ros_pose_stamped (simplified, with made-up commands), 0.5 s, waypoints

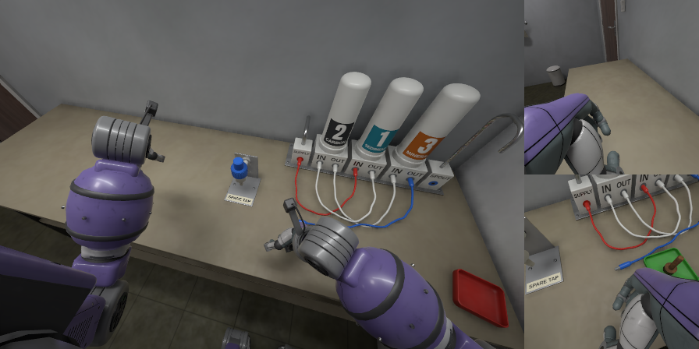R 309 32 84, -13 67 -73, 68 -48 -56, 15, tips 17 26 106, 17 68 107, 7 43 74, -10 40 66. L 411 395 195, 45 -2 -89, 2 -100 4, 15, tips 17 -26 106, 17 -68 108, 6 -44 75, -10 -40 66. Base. Head 14 52. Camera 131 18 589, 60 15 -79, 24 -97 0
right_pose: {position: {x: 0.3091, y: 0.0319, z: 0.0837}, orientation: {x: -0.857, y: -0.365, z: -0.076, w: 0.357}}
right_gripper: {position: 0.0148}
right_thumb: {thumb_x: 0.0168, thumb_y: 0.0256, thumb_z: 0.1061}
right_index: {index_x: 0.0172, index_y: 0.0678, index_z: 0.1074}
right_middle: {middle_x: 0.0066, middle_y: 0.0431, middle_z: 0.0737}
right_ring: {ring_x: -0.0097, ring_y: 0.0403, ring_z: 0.0661}
left_pose: {position: {x: 0.4109, y: 0.3950, z: 0.1951}, orientation: {x: 0.972, y: 0.015, z: 0.233, w: 0.015}}
left_gripper: {position: 0.0152}
left_thumb: {thumb_x: 0.0168, thumb_y: -0.0258, thumb_z: 0.1063}
left_index: {index_x: 0.0172, index_y: -0.0683, index_z: 0.1079}
left_middle: {middle_x: 0.0057, middle_y: -0.0437, middle_z: 0.0747}
left_ring: {ring_x: -0.0100, ring_y: -0.0400, ring_z: 0.0658}
base: {forward: 0.0000, left: 0.0000, turn_left: 0.000}
head: {pan: 0.243, tilt: 0.909}

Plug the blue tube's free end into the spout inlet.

right_pose: {position: {x: 0.3719, y: -0.0322, z: 0.0661}, orientation: {x: -0.769, y: -0.590, z: -0.103, w: 0.222}}
right_gripper: {position: 0.0150}
right_thumb: {thumb_x: 0.0166, thumb_y: 0.0263, thumb_z: 0.1060}
right_index: {index_x: 0.0171, index_y: 0.0678, index_z: 0.1073}
right_middle: {middle_x: 0.0066, middle_y: 0.0432, middle_z: 0.0732}
right_ring: {ring_x: -0.0097, ring_y: 0.0403, ring_z: 0.0662}
left_pose: {position: {x: 0.4108, y: 0.3953, z: 0.1952}, orientation: {x: 0.972, y: 0.015, z: 0.233, w: 0.015}}
left_gripper: {position: 0.0153}
left_thumb: {thumb_x: 0.0167, thumb_y: -0.0257, thumb_z: 0.1063}
left_middle: {middle_x: 0.0056, middle_y: -0.0438, middle_z: 0.0749}
left_ring: {ring_x: -0.0100, ring_y: -0.0400, ring_z: 0.0659}
base: {forward: 0.0000, left: -0.0001, turn_left: 0.000}
head: {pan: 0.241, tilt: 0.906}
